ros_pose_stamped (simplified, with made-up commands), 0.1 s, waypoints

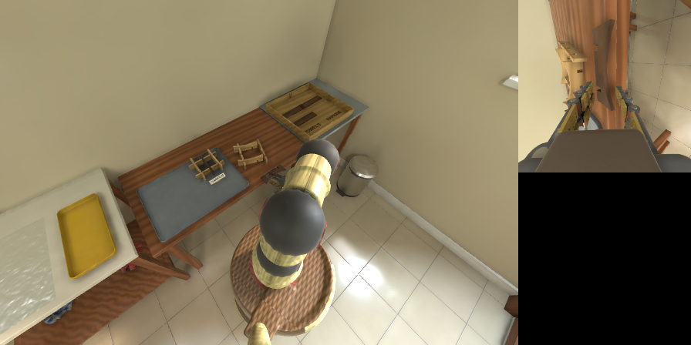R 296 -415 20, 79 -25 -56, -54 16 -83, 46. Base. Camera 12 129 964, 32 -47 -82, -83 -56 0
pose: {position: {x: 0.2963, y: -0.4148, z: 0.0197}, orientation: {x: -0.524, y: 0.712, z: -0.379, w: 0.274}}
gripper: {position: 0.0457}
base: {forward: 0.0000, left: 0.0000, turn_left: 0.000}

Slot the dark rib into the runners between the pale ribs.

pose: {position: {x: 0.2960, y: -0.4093, z: 0.0166}, orientation: {x: -0.508, y: 0.689, z: -0.419, w: 0.304}}
base: {forward: 0.0003, left: -0.0002, turn_left: 0.000}
